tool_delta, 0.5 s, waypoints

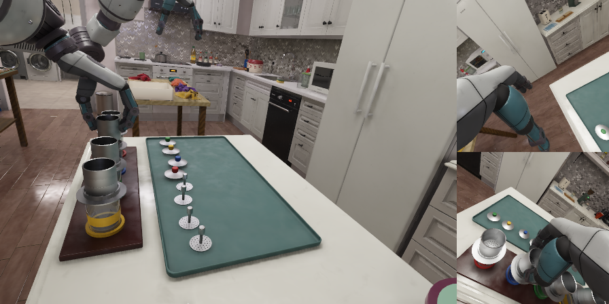R -278 205 592, 0 100 0, 94 0 35, 45, tips 21 24 153, 30 89 154, 6 90 154. L -182 -30 992, 0 100 0, -92 0 -38, 119, tips 22 14 152, 30 -130 154, 6 -130 154. Camera 353, 4 39 92, 99 -11 0

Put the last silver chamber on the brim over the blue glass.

R500499510500500500485t501509499i500495499m500496499 L500500499
